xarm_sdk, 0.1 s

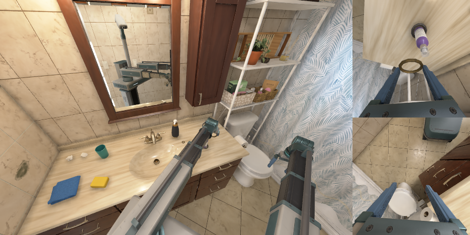R 678 -378 1000, 0 0 -100, 0 100 0, 80. L 774 57 1043, 57 -8 -82, 13 99 -1, 62. Camera 39 37 1713, 72 34 -61, 43 -90 0
right.set_servo_cartesian([678.5, -377.6, 999.5, 180.0, -0.1, -180.0])
right.set_gripper_position(850)
left.set_servo_cartesian([773.8, 56.7, 1043.5, -179.6, 35.3, 172.8])
left.set_gripper_position(657)

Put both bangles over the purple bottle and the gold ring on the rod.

right.set_servo_cartesian([678.5, -377.7, 999.2, 180.0, 0.0, -180.0])
left.set_servo_cartesian([767.5, 89.5, 1043.7, -180.4, 35.4, 173.3])
left.set_gripper_position(593)
